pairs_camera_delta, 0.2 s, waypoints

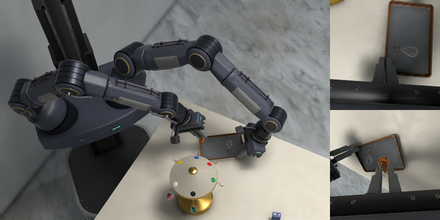R 131 89 1579, 56 47 69, -82 16 55, 12. L 270 158 1593, -38 57 73, -7 -80 59, 2. Camera 1424, -10 -58 -81

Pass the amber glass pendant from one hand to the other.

R: position x=-21 y=+1 z=-16 rotation rx=+16.7 ry=+24.6 rz=+4.7 grip=-8 | L: position x=+14 y=+1 z=-2 grip=-2
